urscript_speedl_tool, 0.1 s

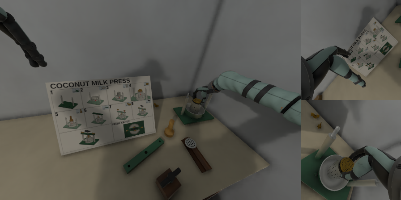R 311 334 503, -1 100 0, -30 -1 95, 47, tips 13 10 104, 18 69 105, 4 69 105. L -201 61 151, 0 100 0, 20 0 -98, 81, tips 13 10 103, 18 -89 104, 3 -90 105. Base. Camera 452, 3 57 82, 100 -6 0

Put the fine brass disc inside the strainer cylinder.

speedl(in_tool([0.000, 0.000, 0.000, 0.00, 0.00, 0.00]), a=5) # right
rq_move(101) # right
set_thumb([0.001, -0.018, 0.001]) # right
set_index([-0.001, 0.011, 0.000]) # right
set_middle([0.000, 0.015, 0.000]) # right
speedl(in_tool([0.000, 0.000, 0.000, 0.00, 0.00, 0.00]), a=5) # left
rq_move(0) # left
set_thumb([0.000, 0.000, 0.000]) # left
set_index([0.000, 0.000, 0.000]) # left
set_middle([0.000, 0.000, 0.000]) # left
set_base([0.000, 0.000, 0.00])
